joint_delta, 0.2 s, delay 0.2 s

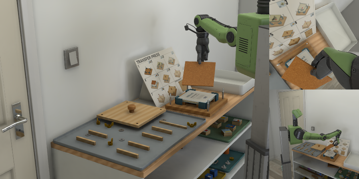R joints 71 -7 32 -112 43, 627 -58 222, -61 37 -71, 55 -45 -70, 0, tips 14 38 124, 23 52 124, 6 53 125, -10 43 56. Torso joints 783. Base. Camera -1196 975 766, 89 -33 -31, -35 -94 -2

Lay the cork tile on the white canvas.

R441503586489590499t502522490i499493497m499493497r500500500
